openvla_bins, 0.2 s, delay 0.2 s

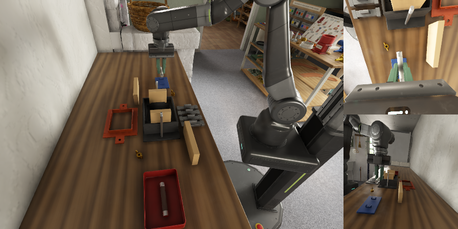R -51 -210 816, -4 74 67, -99 7 -13, 13. Base. Camera 502, 3 -75 -67

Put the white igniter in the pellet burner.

129 142 93 128 128 128 20 128 128 128
